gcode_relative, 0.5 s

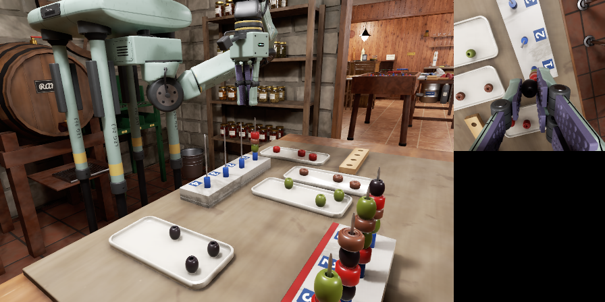R 580 -49 212, 1 -1 -100, -95 31 -1, 16. Base. Camera 942 -661 291, -55 78 -29, 82 57 -3

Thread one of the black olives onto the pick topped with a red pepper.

G91 G1 X-0.7 Y26.1 Z-18.7 A0.0 B0.0 C0.0 S13.7
